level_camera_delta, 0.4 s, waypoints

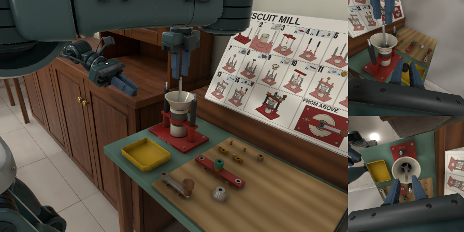R 27 240 732, 1 100 -1, 73 0 69, 28. L -116 287 702, 82 42 -38, -42 -1 -91, 17. Base. Camera 466, 2 47 88, 100 -3 0

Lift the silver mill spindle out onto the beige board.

R500545499500500500500 L500500500500500500483 B500500500
